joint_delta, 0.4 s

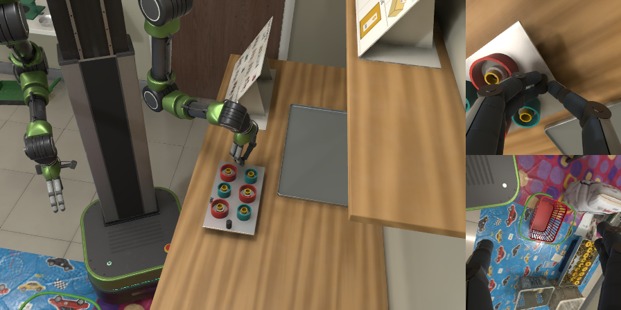R joints 0 -46 126 0 -101 0, 173 -220 784, 34 0 -94, 94 0 34, 126, tips 0 -75 146, 12 74 147, -12 74 147. L joints 31 -16 128 -39 -105 -107, 274 412 898, 1 -4 -100, -44 90 -4, 8, tips 0 13 145, 12 -11 147, -12 -13 147. Torso joints 658. Base. Camera 1271 18 2012, -66 23 -72, 31 95 3

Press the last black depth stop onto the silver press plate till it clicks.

Ri500500500m500500500 L501493485504517513502t500502500i500498500m500498500 B500500500
